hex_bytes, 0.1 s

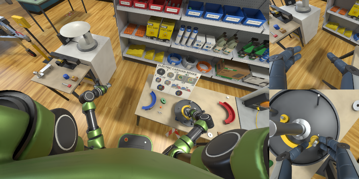R 502 892 222, 22 97 7, 36 -2 -93, 28, tips 0 -23 145, 12 20 147, -12 23 147. L -260 685 435, -17 64 75, 98 0 22, 69, tips 0 44 145, 12 -43 146, -12 -42 146. Base. Camera 1791, 0 87 50, 100 0 0

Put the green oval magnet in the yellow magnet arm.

7A86FD78080C84E7E26BF80079980280086B80380086D80180080080080080080072D800800800800800800800800800800800800
